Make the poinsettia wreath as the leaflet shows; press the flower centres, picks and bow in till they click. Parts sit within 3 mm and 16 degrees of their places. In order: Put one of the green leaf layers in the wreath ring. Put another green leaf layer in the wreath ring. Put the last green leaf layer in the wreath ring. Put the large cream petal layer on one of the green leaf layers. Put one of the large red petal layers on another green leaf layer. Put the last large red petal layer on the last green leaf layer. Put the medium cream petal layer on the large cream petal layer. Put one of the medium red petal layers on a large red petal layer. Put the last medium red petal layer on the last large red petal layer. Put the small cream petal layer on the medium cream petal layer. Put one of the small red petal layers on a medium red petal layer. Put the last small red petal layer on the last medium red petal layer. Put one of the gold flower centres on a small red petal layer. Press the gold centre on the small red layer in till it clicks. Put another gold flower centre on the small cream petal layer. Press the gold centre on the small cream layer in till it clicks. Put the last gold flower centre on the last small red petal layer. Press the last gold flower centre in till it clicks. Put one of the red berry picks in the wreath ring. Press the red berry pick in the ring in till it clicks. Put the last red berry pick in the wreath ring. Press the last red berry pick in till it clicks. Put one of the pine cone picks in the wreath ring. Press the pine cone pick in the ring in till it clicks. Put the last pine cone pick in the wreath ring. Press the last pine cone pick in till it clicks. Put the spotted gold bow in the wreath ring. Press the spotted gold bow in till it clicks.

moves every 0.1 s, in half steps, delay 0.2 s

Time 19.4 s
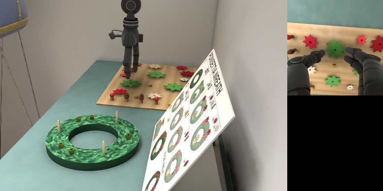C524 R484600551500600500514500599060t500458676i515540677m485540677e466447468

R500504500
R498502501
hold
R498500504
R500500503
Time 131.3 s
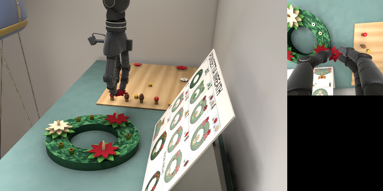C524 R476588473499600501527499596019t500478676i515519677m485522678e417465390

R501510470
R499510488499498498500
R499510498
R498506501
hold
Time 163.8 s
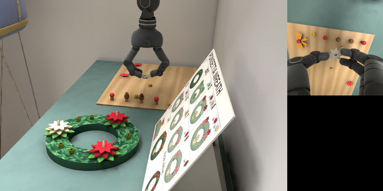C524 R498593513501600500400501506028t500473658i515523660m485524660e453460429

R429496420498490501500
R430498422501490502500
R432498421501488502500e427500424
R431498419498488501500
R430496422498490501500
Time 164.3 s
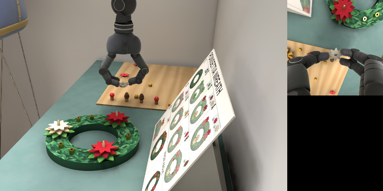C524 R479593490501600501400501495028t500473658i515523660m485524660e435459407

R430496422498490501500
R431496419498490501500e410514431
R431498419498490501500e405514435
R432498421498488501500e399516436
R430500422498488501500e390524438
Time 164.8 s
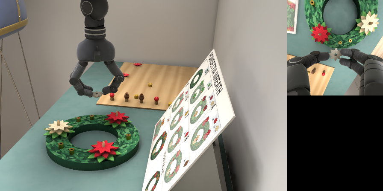C524 R460593468501600500401501485028t500473658i515523660m485524660e411460387

R435500426498490501500
R441504434500492503500e397550450
R452504446498492501500e407552458
R465508461498494501500
R478510476498496501500
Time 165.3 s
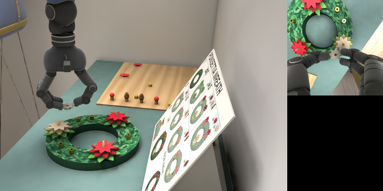C524 R443594447500600501403500475028t500473658i515523660m485523660e381468371

R490510490
R494510499
R498506504
R500502503
R498500501
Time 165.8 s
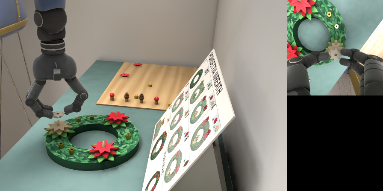C524 R438597442500600500404500473028t500473658i515523660m485523660e372474367

hold
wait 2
R498498504
R498502504500502500500
R500504503
R500504503
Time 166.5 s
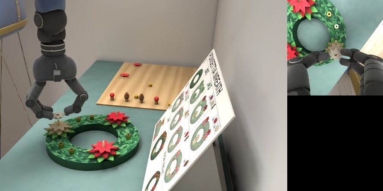C524 R438598442500600500404500473028t500473658i515523660m485523660e372474367

R497506502
R497506502
R498506501
R498506501
R500506503
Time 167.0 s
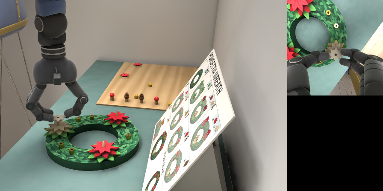C524 R438600442500600500404500474028t500473658i515523660m485523660e373475367

R500506503
R498506501e493516497
R498506501e489524495
R498504501
R497504502
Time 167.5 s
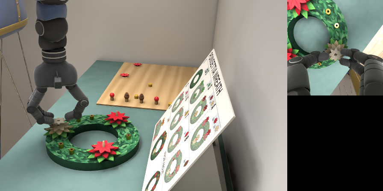C524 R439603442500600500404500474028t500473658i515523660m485523660e373476368

R498502504
hold
hold
hold
hold
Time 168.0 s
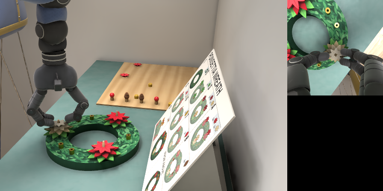C524 R439604442500600500404500474028t500473658i515523660m485523660e373478367

hold
R498500501
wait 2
Rt500501500i500498499
Ri500499500m500499500
Rt500499500i500501500m500501500
Rt500498500i500503500m500503500
Rt500496500i500504500m500504500
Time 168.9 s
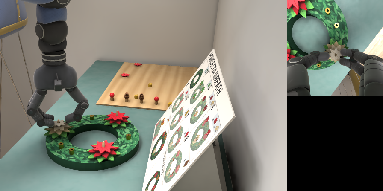C524 R439604442500600500404500474028t500473658i515523660m485523660e373478367

Rt500495500i500505500m500505500
Rt500494500i500507500m500506500
Rt500497500m500505500
hold
hold
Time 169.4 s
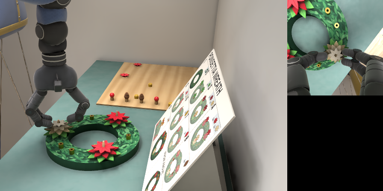C524 R439604442500600500404500474040t500467658i515530660m485530660e373478367

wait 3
R497494502
R497492502
R500482503
R500472503
R500468507
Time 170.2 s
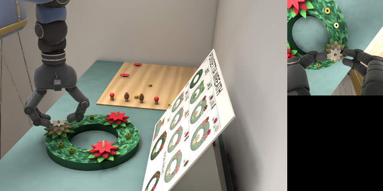C524 R438603442500600500404500474043t500466658i515532660m485532660e373478367

R503468515
R507476531
R511484551
R518490571e572482525
R525490588e591476536
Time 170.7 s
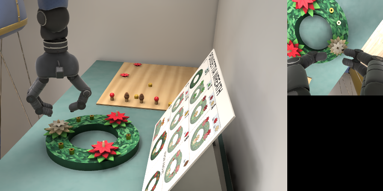C524 R440597447500600500404500474043t500466658i515532660m485532660e375476368

R527492598e605480548
R526494604e607484554
R525496605e603490560
R526498604e598494563
R526498604e596494570
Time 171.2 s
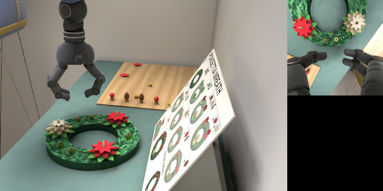C524 R447595471500600499404499474043t500466658i515532660m485532660e403470380

R526496604e592496575
R526498604e586500574
R526498604e579502574
R526498604e575502579
R525498602e569502581
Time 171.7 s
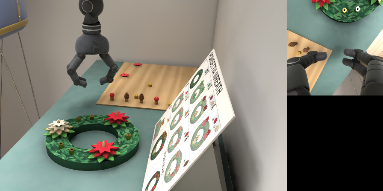C524 R456595499500600499404499474043t500466658i515532660m485532660e432467402

R528496603e565502586
R526496604e561506587
R528496605502498499500e556506590
R526498604e551508589
R525498602e545510588
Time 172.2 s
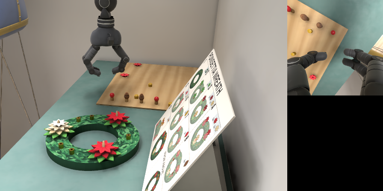C524 R464595528499600499404499473043t500466658i515532660m485532660e453467428

R526498604e542510591
R528502603e538510588
R527504601
R526510599
R522520594
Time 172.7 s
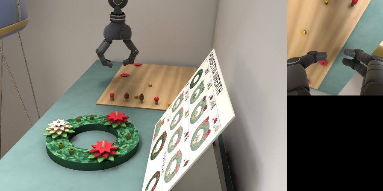C524 R472596555499600500404499473043t500466658i515532660m485532660e467468454

R518528578
R514532558
R509532533e507524531
R503528515
R499520506
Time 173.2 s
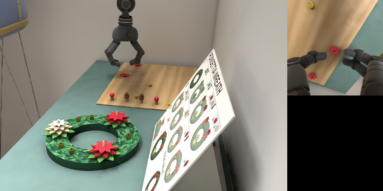C524 R478603576499600500404499473043t500466658i515532660m485532660e473475476

R497512502
R498508501
R498504501
hold
R498500501
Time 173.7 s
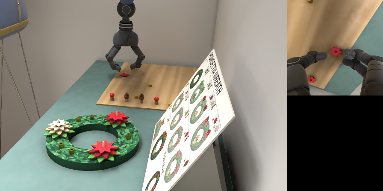C524 R478608577500600500404500473043t500466658i515532660m485532660e474478479

hold
hold
hold
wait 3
R496514505
R496528508
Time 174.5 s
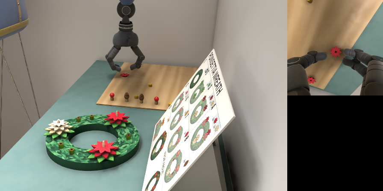C524 R478608577500600500404500473043t500466658i515532660m485532660e474479479

R496532505
R500524503
R497516502
R497508502
hold
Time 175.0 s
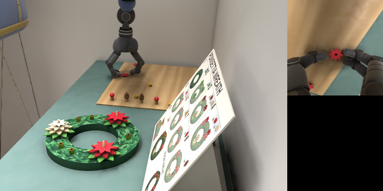C524 R478615578500600500404500473043t500466658i515532660m485532660e475483480

hold
R498494501
R498488501
hold
hold
hold
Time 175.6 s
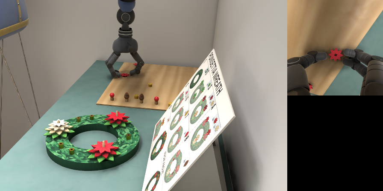C524 R478615578500600500404500473043t500466658i515532660m485532660e475484480

Rt500507500i500492500m500492500
Ri500490500m500490500
Ri500495500m500495500
Rt500503500i500496500m500496500
Rt500498500
Ri500499500m500499500
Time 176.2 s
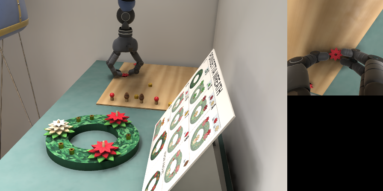C524 R478614578500600500404500473029t500473658i515524660m485524660e475483480

hold
Rt500502500i500498500m500498500
hold
hold
Rt500502499i500498499m500498499
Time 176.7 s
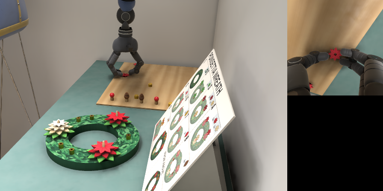C524 R478614578500600500404500473028t500472658i515523660m485522660e475483480

Rt500502499i500498499
hold
hold
R500498503
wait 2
R498492501
R498486501
R498476501
R499462498
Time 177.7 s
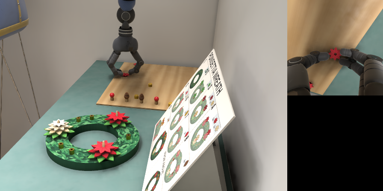C524 R478613578500600500404500473027t500472658i515522660m485522660e474483480

R498446487
R499436471
R500438451
R500446431e479458432
R499460412
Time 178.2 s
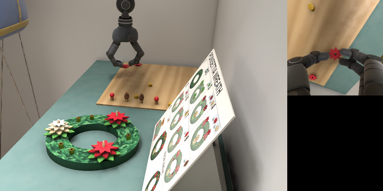C524 R478601573500600500404500473027t500472658i515522660m485522660e473475474

R500472402
R498484396
R500492395e460492406
R501496397e456488406
R499498398
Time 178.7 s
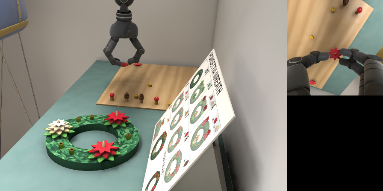C524 R478593546500600501404500473027t500472658i515522660m485522660e465467450

R500498395
R498496394
R500498395e442498414
R500498395e439496421
R500498395e435500421
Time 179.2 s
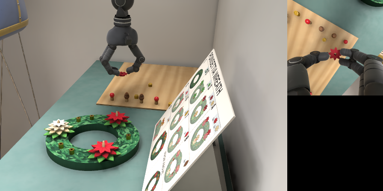C524 R478593517500600501404500473027t500473658i515522660m485522660e450466424

R498498396
R500496395
R500498395
R501500397e432504438
R500500400e435504446
